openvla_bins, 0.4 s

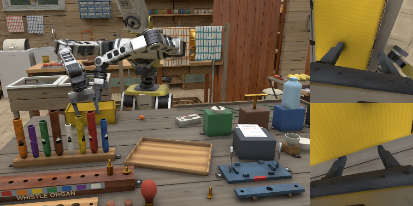R -305 51 1198, 23 93 30, 96 -26 6, 79. L -295 -2 1335, -12 99 2, -12 -3 99, 87. Base. Camera 469, -2 -95 -30

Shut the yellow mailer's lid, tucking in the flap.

128 128 128 128 128 128 182 135 101 119 122 130 125 200 128 128 128
